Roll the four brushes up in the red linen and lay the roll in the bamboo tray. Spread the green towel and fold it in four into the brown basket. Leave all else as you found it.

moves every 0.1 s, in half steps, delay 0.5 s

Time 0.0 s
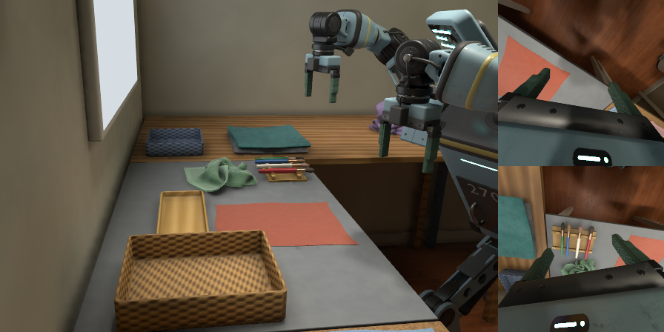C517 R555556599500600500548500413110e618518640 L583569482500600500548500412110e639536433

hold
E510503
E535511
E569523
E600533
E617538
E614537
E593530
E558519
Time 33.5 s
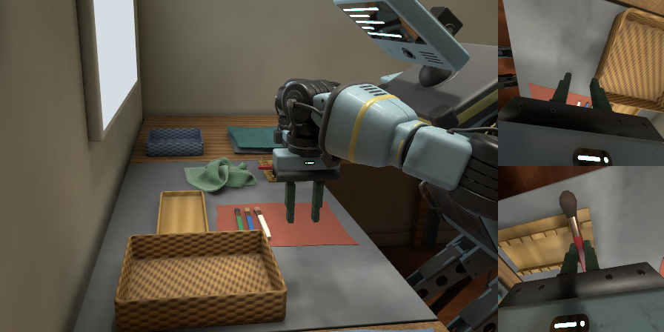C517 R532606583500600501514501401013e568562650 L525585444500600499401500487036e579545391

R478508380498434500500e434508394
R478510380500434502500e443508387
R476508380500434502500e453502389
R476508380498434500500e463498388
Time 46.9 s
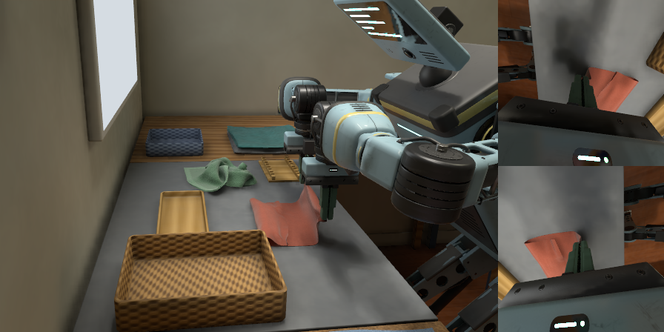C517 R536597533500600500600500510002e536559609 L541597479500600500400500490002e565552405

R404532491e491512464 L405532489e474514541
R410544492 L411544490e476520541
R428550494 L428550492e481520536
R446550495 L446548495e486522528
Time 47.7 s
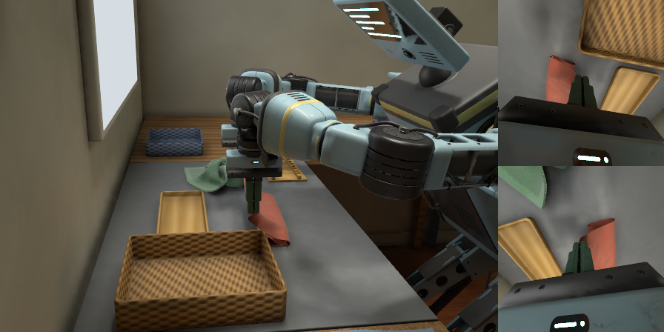C517 R494597529501600500600499510002e532552595 L500597475501600501400501490002e555550421

R494530499 L494530499
hold
hold
hold
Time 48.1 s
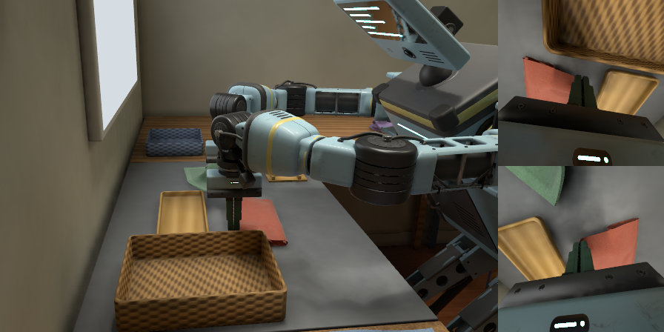C517 R487608528500600500600500510002e532557591 L492608474500600501400500490002e553556426

hold
R500502500500500500520 L500502500500500500520
hold
hold
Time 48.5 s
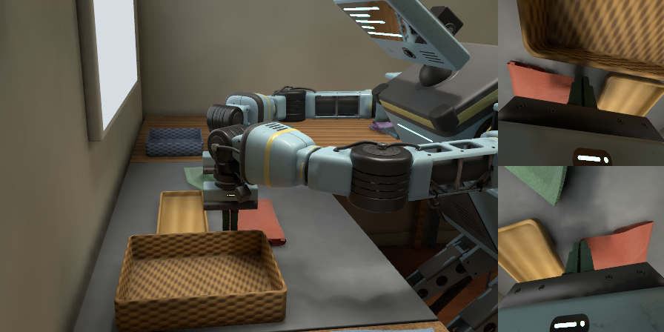C517 R486612528500600500600500510002e532559590 L491612474500600500400500490002e553558427

hold
R500496500 L500494500
R502474500 L502472498498498500500
R506454499500502500540 L505450497500494500500
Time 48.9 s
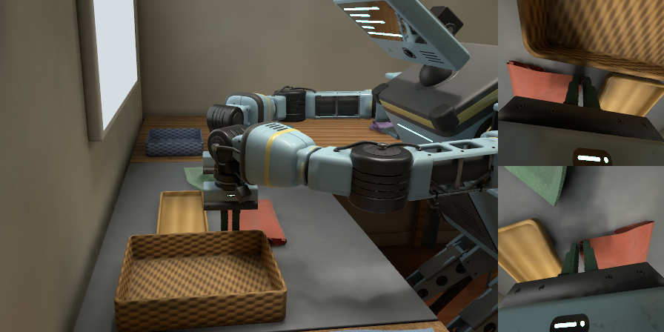C517 R486612528500600500600500510018e532559590 L491612474500600500400500490016e553558427

R523454483496502499540 L516442488501478506500
R539470465490502499540 L529444480503462510500e523470447
R546482456488502498535 L536448473502450512500e528470441
R551488452486502498500 L538452473502444512500e534474440
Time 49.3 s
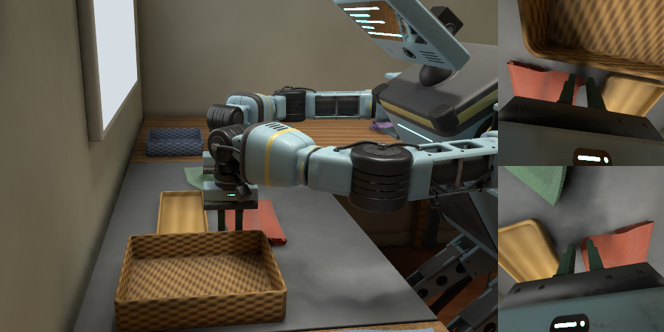C517 R486611528500600500600500510022e532559590 L491611474500600500400500490022e553558427

R551490450484502498500e500502502 L538454473504444515500
R551494452486502498500 L538456471504444515500
R549498454488502498500 L539454469504444513500
R544508458488502498500 L539456469506448513500
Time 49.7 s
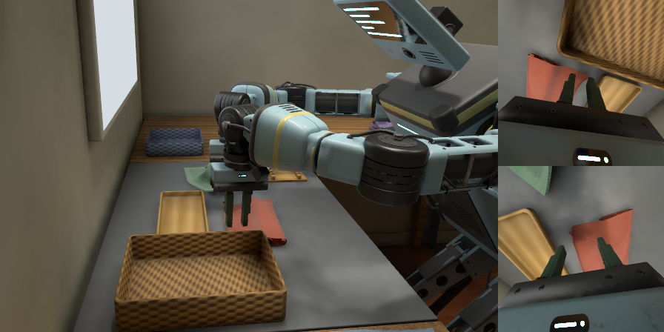C517 R492603523500600495600500508066e532557591 L496599470495600501405495470022e555552421

R531518466 L532460472507456511500
R521526477496500499500 L528464475505464509500
R514534484 L525466477505468509500
R510540485498500500500 L526468475507470509500
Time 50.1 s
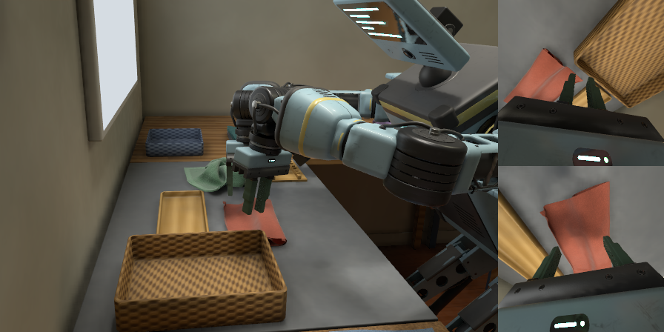C517 R503601513501599485600500507080e532557592 L504589464483599499426487434022e563547409

R510542485 L526468475507470509500
R510540487 L523468477505474509500
R507524493 L514480486503484506500e518488486
R502508498 L505494495e509488495
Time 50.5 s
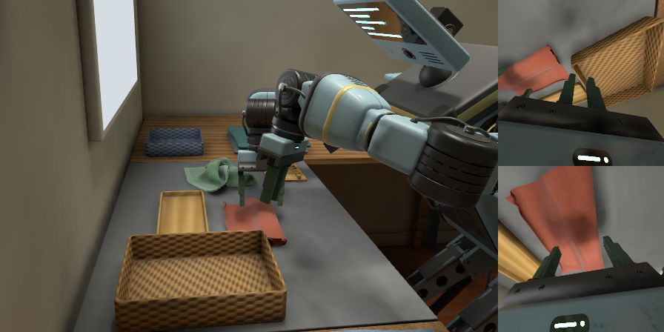C517 R509605506501598480600500506080e532561590 L511580458476597497452485414022e569544401

Le502498498
hold
hold
R498500500500500500460
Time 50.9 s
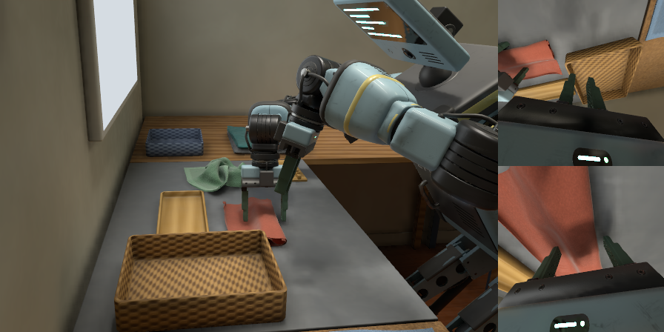C517 R511614503502598480600500506080e532566588 L516574453470595496471486405022e575542395

R498500500500500500460
R500500500500500500460
R502500500500500500460
R500500500500500500490
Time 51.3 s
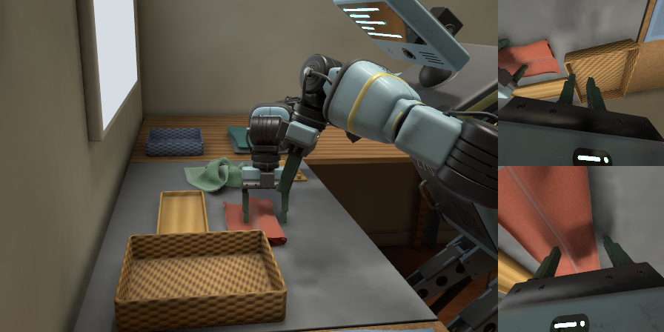C517 R511614503501598480600500506080e532566588 L517573453469595496473487405022e576541394

R500502500500500498490
R500504500500500498490
R500500500500500500490
R500500500500500500490
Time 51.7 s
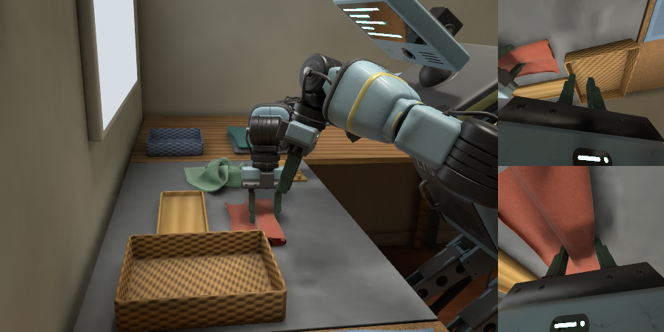C517 R511614503501598480600500506041e532566588 L517573453469595496472487405022e576541394

R500502500500500500490
R502500500500498498490
R496470499500500498490e498478500
R486438498500500500490e495460491
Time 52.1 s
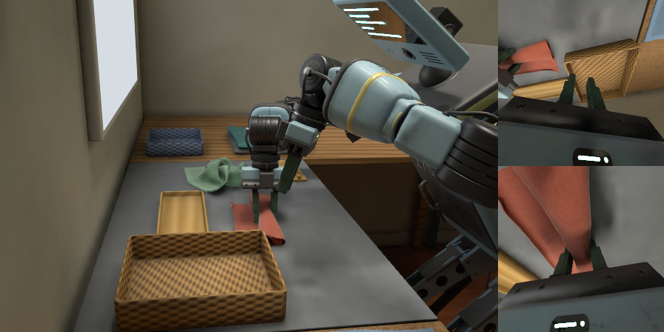C517 R511614503502598480600500506029e532566588 L517573453469595496472487405022e576541394

R470424500499498504500e497456494
R453436504499496510500
R422466510497494520500
R397496512498492526500
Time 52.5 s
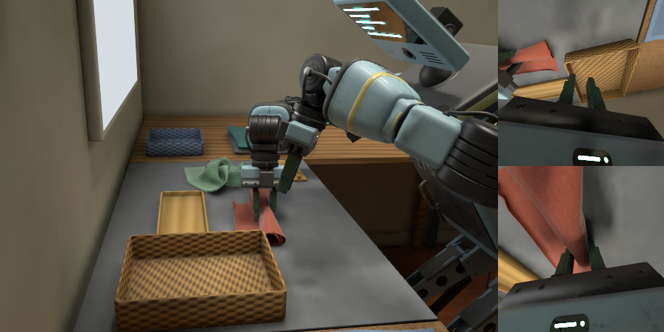C517 R511613503502598480600499506026e532566588 L517573453469595496472487405022e576541394

R393514512498494526500
R400518507497494524500
R411520500498496518500e499502476
R422520493498498512500
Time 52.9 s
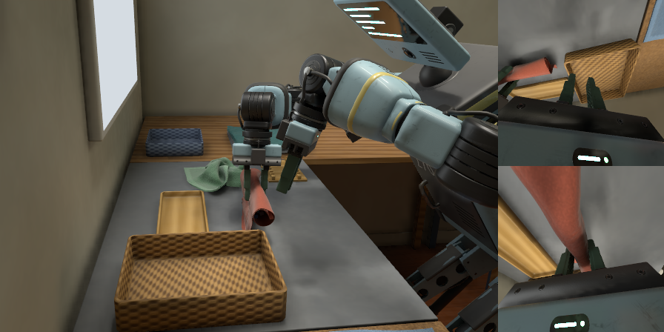C517 R503599504497598479600505508025e531558587 L517573453469595496472487405022e576541394

R433522491499500508500
R443526492499500506500
R450524493
R458524494
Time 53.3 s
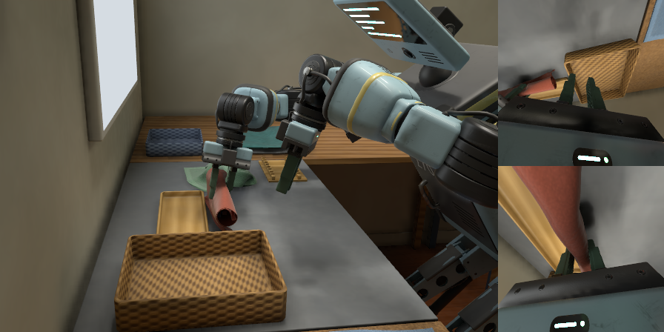C517 R481601506482596477597522513025e531558584 L517573453469595496472487405022e576541394

R462524495
R464522495
R478514495
hold
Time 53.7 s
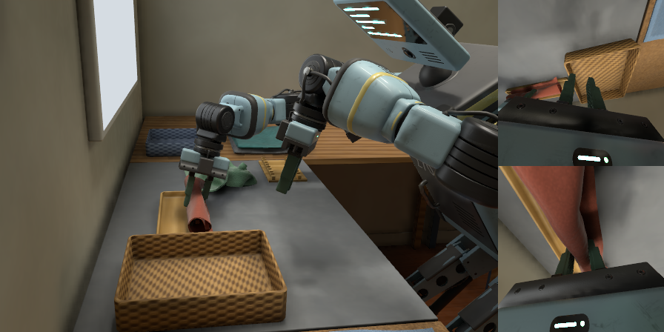C517 R467606504477594476596526513025e531559575 L517573453469595496472487405022e576541394

R498502500
hold
hold
hold
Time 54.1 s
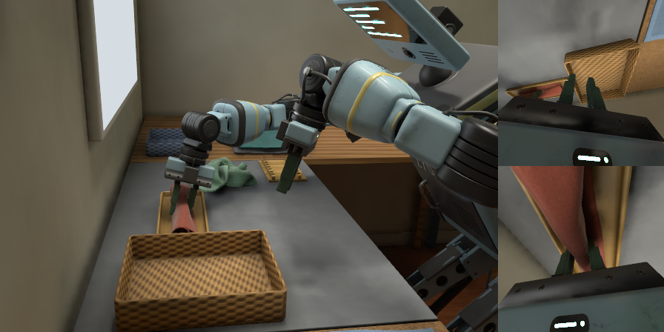C517 R459611503477594476596526513025e533561564 L517573453469595496472487405022e576541394

R498502500500500502520
R496502499
R494502499
R492506499
R490500501
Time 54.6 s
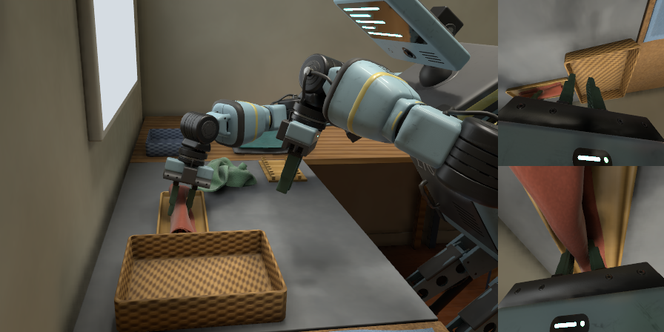C517 R459611503477594476595527513025e533561562 L517573453469595496472487405022e576541394

R497478506
R509454511500502500500
R518440519500504500500
R523442523500508500489
